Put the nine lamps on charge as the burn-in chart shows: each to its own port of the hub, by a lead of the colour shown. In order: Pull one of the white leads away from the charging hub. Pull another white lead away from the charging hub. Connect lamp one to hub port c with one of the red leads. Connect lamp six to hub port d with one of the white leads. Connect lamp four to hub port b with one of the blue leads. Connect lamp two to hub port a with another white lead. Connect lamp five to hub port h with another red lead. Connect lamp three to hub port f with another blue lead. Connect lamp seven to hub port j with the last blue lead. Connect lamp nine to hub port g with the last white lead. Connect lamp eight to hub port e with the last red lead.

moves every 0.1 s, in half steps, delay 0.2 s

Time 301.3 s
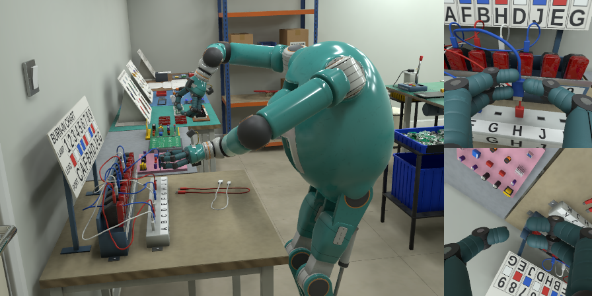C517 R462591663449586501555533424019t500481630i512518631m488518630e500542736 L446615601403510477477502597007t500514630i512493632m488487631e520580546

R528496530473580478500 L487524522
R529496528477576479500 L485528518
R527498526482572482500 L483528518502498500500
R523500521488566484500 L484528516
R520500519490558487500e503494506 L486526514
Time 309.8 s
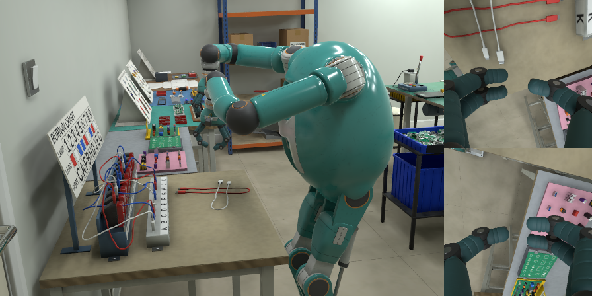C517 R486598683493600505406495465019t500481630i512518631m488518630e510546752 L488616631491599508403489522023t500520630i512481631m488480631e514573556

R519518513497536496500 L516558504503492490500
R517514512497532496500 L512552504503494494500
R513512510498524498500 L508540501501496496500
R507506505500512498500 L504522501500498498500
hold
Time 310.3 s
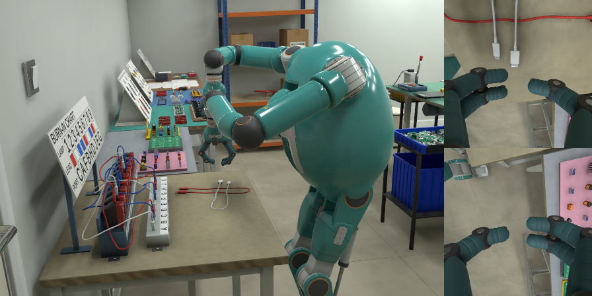C517 R492603687499600502400499504019t500481630i512518631m488518630e514547757 L493631633501599512401499511023t500520630i512481631m488480631e517583556

hold
L500500500
L500504500
L501522496499502494500
L499542492500502488500
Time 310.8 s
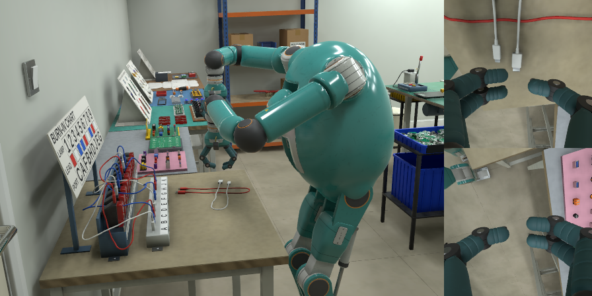C517 R493604687500600502400500509019t500481630i512518631m488518630e515548757 L493633633502599512401500510023t500520630i512481631m488480631e518585556

L499548492500502488500
L499542494499502492500
R500500500 L501532496499502496500
L500520500
L500512500500500500500
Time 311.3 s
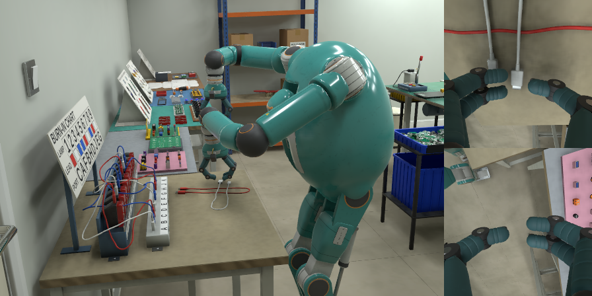C517 R493604687500600502400500509019t500481630i512518631m488518630e515548757 L493643631510599511401509512023t500520630i512481631m488480631e520588557

L498508500
L488504500
L479500503
L475500503
L475500503
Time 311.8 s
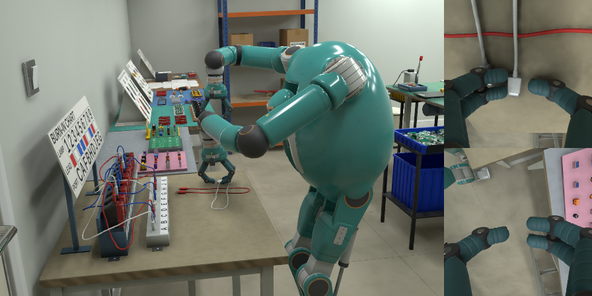C517 R493604687500600502400500509019t500481630i512518631m488518630e515548757 L492647631511599511401509512023t500520630i512481631m488480631e520590558

L486500500501500504500
L499502496501500510500
L503506492500498512500
L503506492502498512500
L503504494501500508500
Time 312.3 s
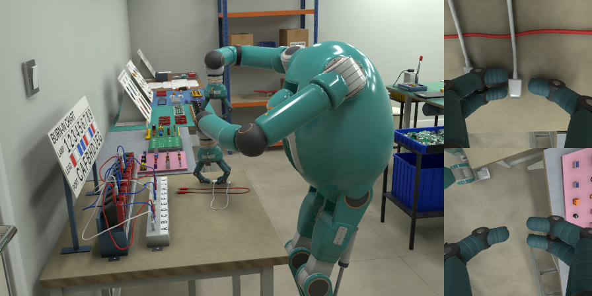C517 R493604687500600502400500509019t500481630i512518631m488518630e515548757 L488647631506599511401505512023t500520630i512481631m488480631e519589559

hold
hold
L501502506i500498501
L500502512
L501502510
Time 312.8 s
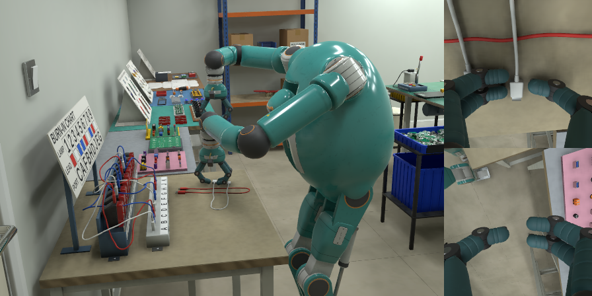C517 R493604687500600502400500509019t500481630i512518631m488518630e515548757 L488647631501599512401500512022t500520630i512482630m488480631e520589556

L501500504i500498502
Li500497502
hold
L500502500t500496500i500503501m500505499
L500504500t500495500i500504501
Li500504501m500505500
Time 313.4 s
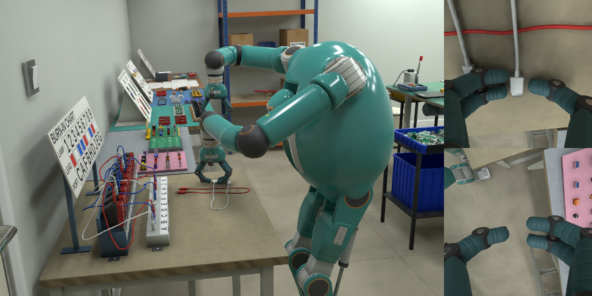C517 R493604687500600502400500509019t500481630i512518631m488518630e515548757 L488647632501599512401500512022t500520630i512481630m488480631e520589558

Lt500497500i500504501m500505500
L498504500t500502500i500504501m500505500
Lt500499499i500501500m500502499
Lt500493496i500504498m500505497
Lt500488492i500508496m500508495
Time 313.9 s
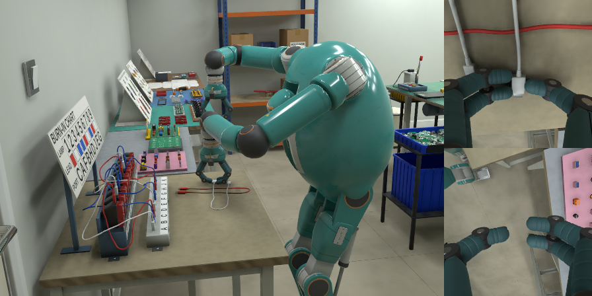C517 R493604687500600502400500509019t500481630i512518631m488518630e515548757 L489647632501599512401500512013t500517630i512486630m488487631e520590558

Lt500488492i500509496m500509495
Lt500487493i500510496m500510495
Lm500511495
Li500510496
hold
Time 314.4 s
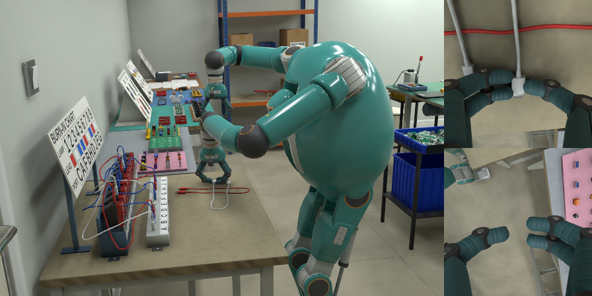C517 R493604687500600502400500509019t500481630i512518631m488518630e515548757 L488647632501599512401500512011t500515629i512486629m488487630e520590558

hold
L500496500
L498488500
R500500500498502500500 L487470492
R500502498 L476454483
R502508484 L465446473
R504518466 L456448468500498500500
